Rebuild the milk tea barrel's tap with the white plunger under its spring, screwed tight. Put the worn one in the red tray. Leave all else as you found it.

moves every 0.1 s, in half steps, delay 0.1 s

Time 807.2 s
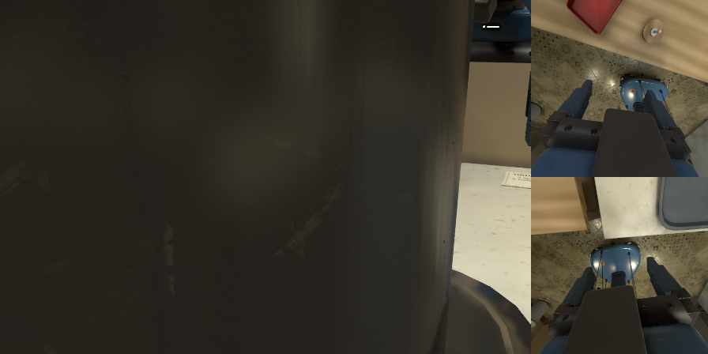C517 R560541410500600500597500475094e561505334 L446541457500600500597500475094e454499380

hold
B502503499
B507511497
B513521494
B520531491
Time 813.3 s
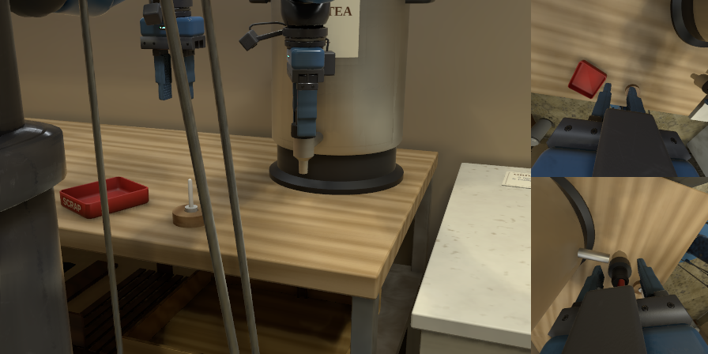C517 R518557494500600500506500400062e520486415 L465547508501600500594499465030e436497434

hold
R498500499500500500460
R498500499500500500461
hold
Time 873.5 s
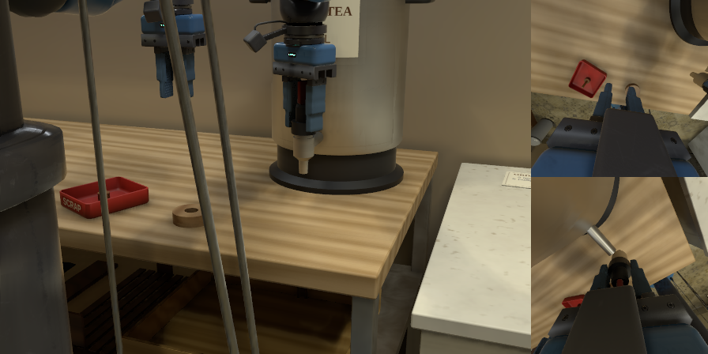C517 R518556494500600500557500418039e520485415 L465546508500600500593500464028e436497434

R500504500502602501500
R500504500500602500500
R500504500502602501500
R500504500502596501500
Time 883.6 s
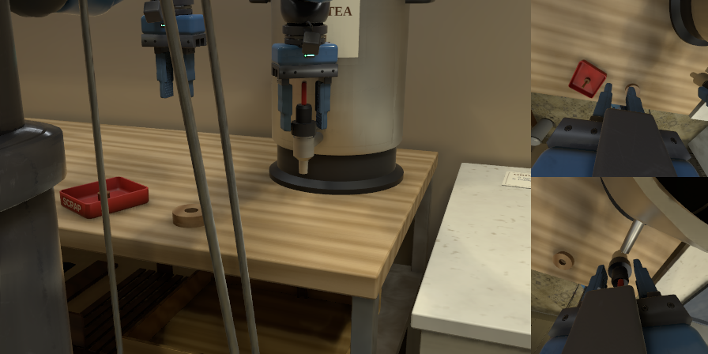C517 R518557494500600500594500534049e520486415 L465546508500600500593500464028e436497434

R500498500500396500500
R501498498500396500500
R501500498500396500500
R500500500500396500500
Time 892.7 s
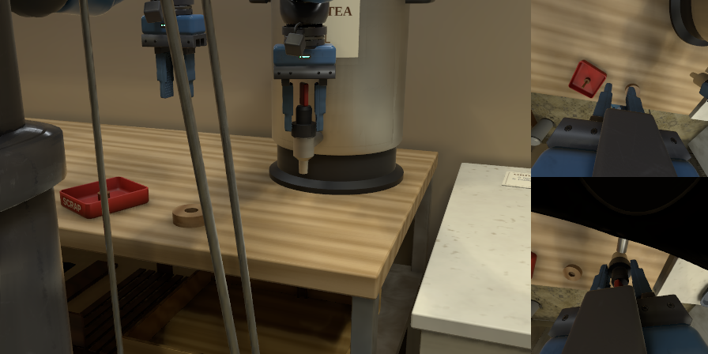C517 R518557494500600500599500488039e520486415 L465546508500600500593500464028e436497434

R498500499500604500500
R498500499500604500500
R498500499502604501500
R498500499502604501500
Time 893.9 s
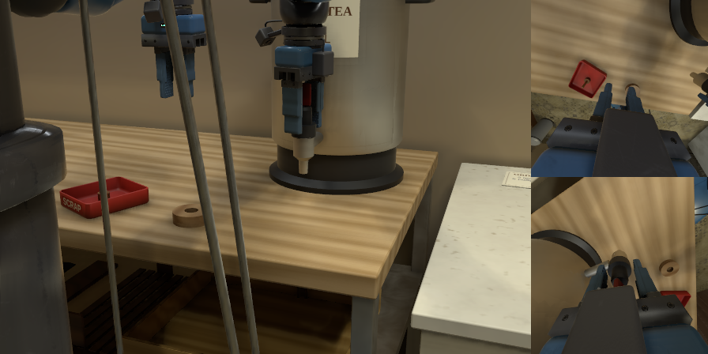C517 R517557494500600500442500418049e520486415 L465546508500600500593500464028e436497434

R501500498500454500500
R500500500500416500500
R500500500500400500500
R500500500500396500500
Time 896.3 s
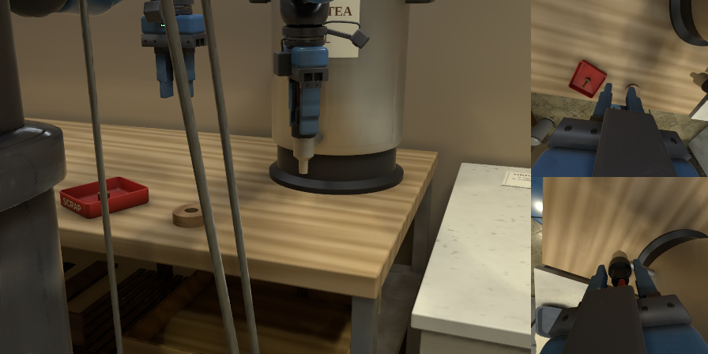C517 R518557494500600500475500597049e520486415 L465546508500600500593500464028e436497434

R500498500500500500460
R500500500500502500460
R500500500500502500460
R500500500500500500490
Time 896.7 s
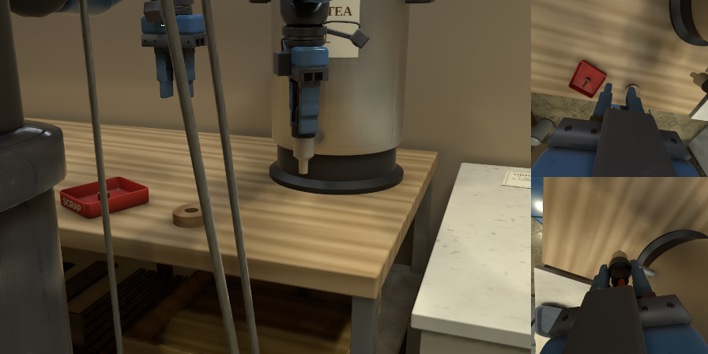C517 R518557494500600500475500597039e520485415 L465546508500600500593500464028e436497434

R500500500500500500490
R500500500500500500490
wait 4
R500500500500544500500
R500500500500590500500
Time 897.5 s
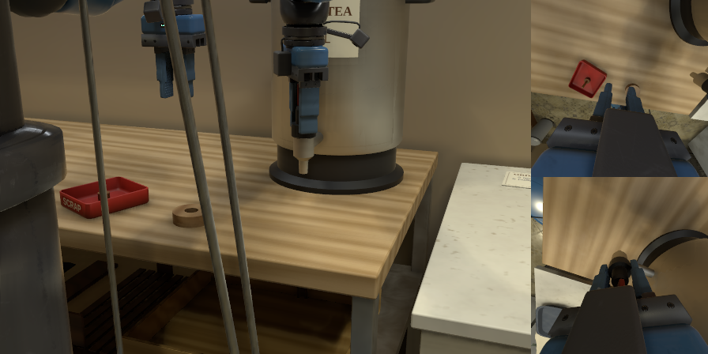C517 R518557494500600500480500598039e520485416 L465546508500600500593500464028e436497434

R500500500500606500500
R500500500500606500500
R500500500500606500500
R500500500500608500500
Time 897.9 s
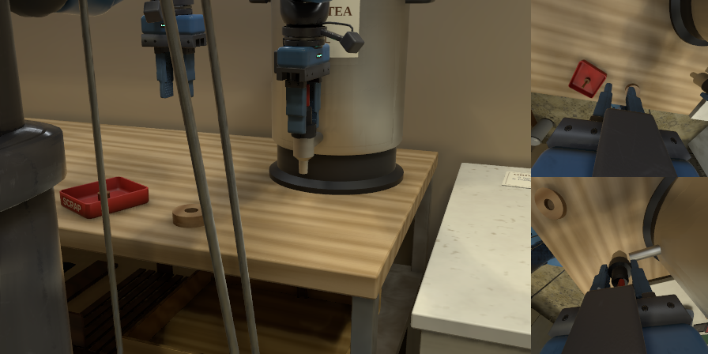C517 R518557494500600500547500588039e520485416 L465546508500600500593500464028e436497434

R500500500500608500500
R500500500500608500500
R498500499500606500500
R498500499500606500500
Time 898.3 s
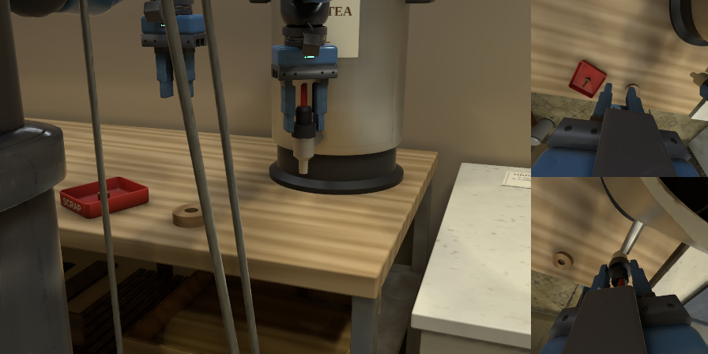C517 R518557494500600500599500515039e520485416 L465546508500600500593500464028e436497434

R498500499500606500500
R498500499500608500500
R498500499500608500500
R498500499500606500500
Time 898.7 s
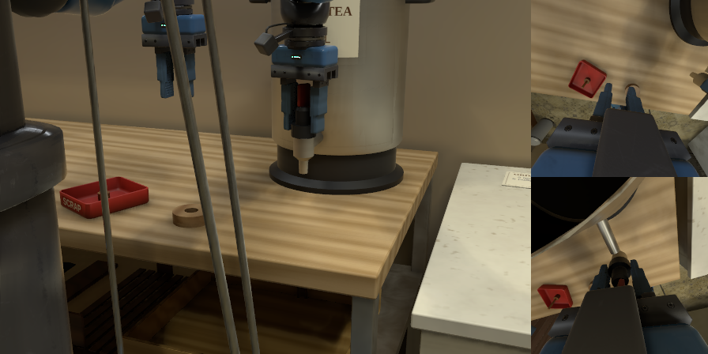C517 R518557494500600500585500447039e520485416 L465546508500600500593500464028e436497434

R498500499500606500500
R498500499500606500500
R498500499500606500500
R498500499500600500500
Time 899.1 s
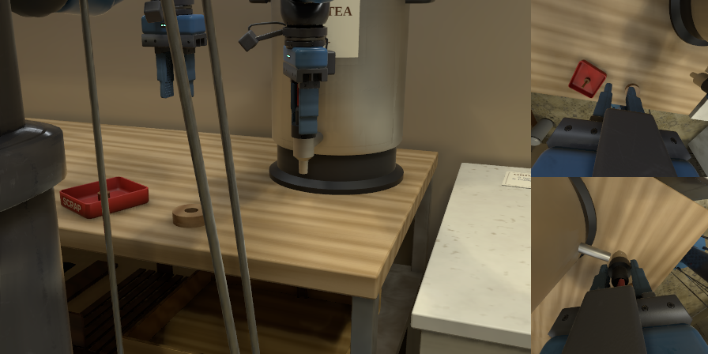C517 R518557494500600500510500400039e520485415 L465546508500600500593500464028e436497434

R498500499500564500500
R500500500500524500500
hold
hold
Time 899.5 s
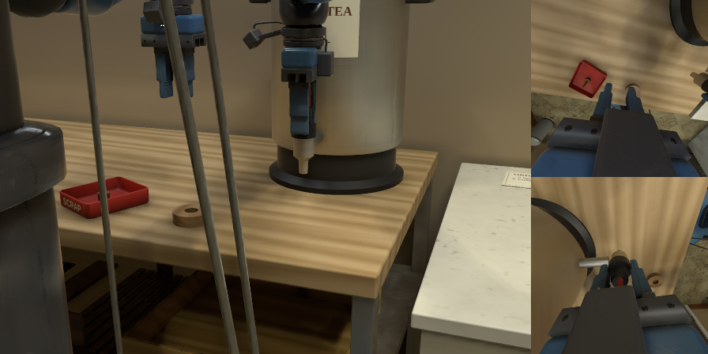C517 R517557494500600500474500404038e520485415 L465546508500600500593500464028e436497434

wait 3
R501500498500506500524
hold
R501500498500504500500
hold
R500498500
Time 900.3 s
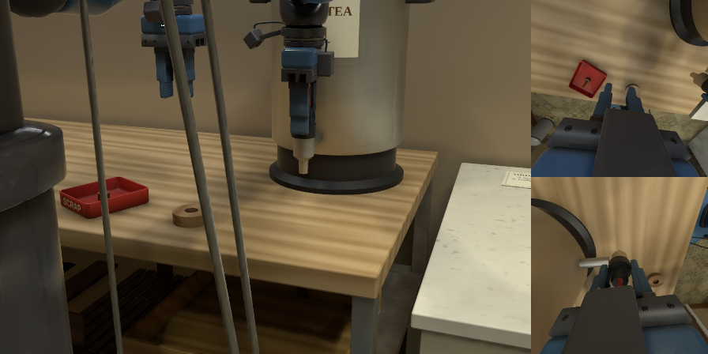C517 R517557494500600500473500404040e520486415 L465546508500600500593500464028e436497434

hold
R500492500
R500480500
R500462500
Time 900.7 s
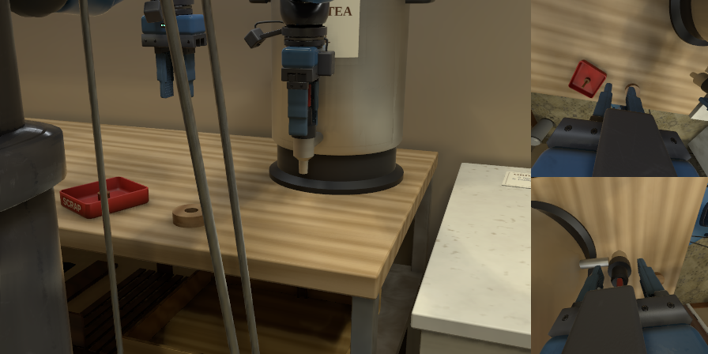C517 R518557494500600500472500404062e520486415 L465546508500600500593500464028e436497434

R500444500
R499432497
R499426497
R502434496
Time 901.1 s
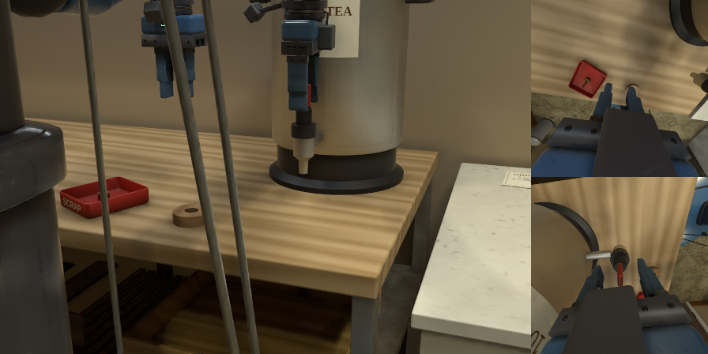C517 R518545494500600500472500404062e520487414 L465546508500600500593500464028e436497434

R509450491
R519472478
R533488462
R541496451
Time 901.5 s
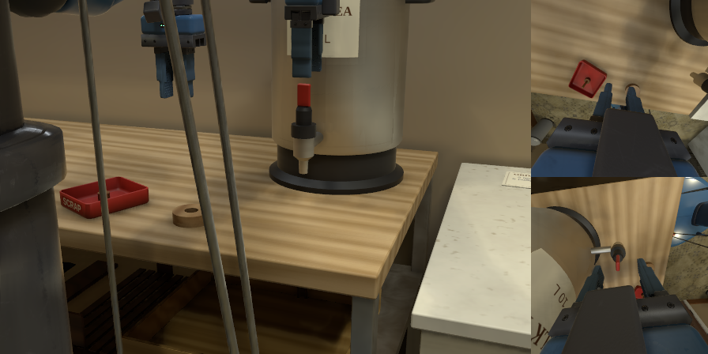C517 R520534492500600500472500404062e521488413 L465546508500600500593500464028e436497434

R543500445
R537500453
R526500468
R515500483
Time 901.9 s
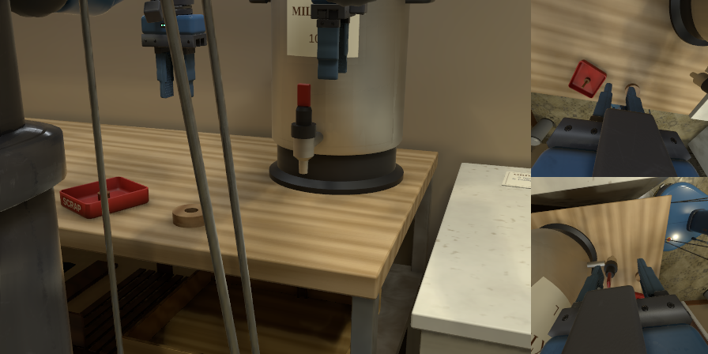C517 R528534482500600500472500404062e524494403 L465546508500600500593500464028e436497434

hold
hold
hold
hold
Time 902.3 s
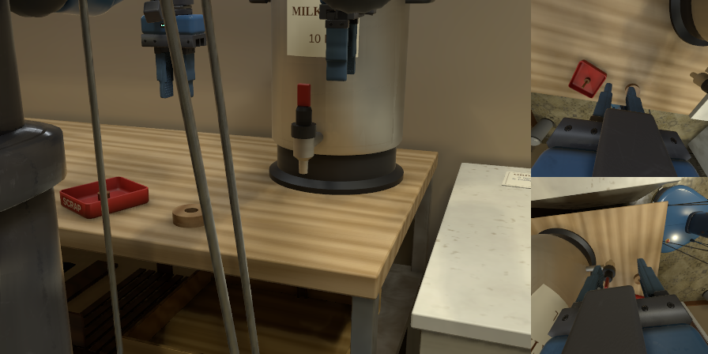C517 R530534479500600500472500404062e525495402 L465546508500600500593500464028e436497434

hold
hold
hold
hold
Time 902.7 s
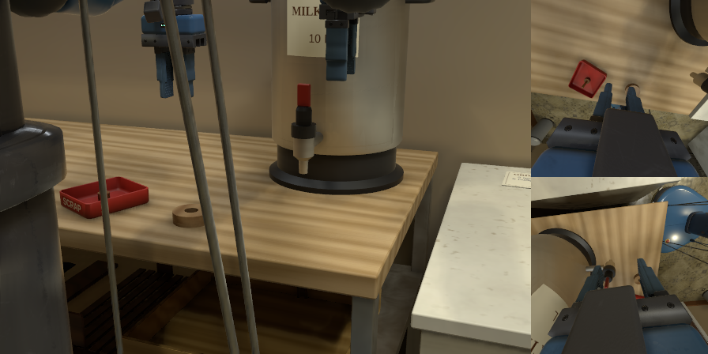C517 R530534479500600500472500404062e525495402 L465546508500600500593500464028e436497434

hold
hold
hold
hold
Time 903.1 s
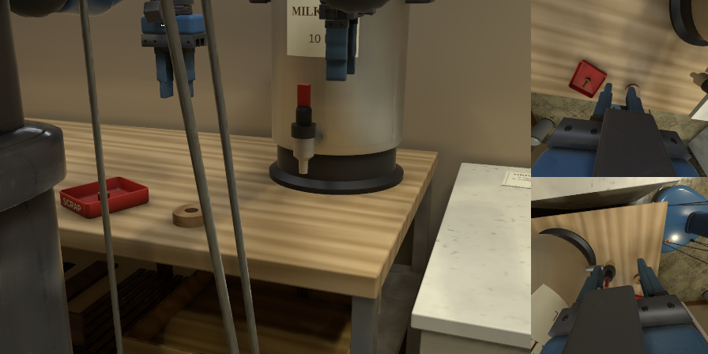C517 R530534479500600500472500404062e525495402 L465546508500600500593500464028e436497434

done
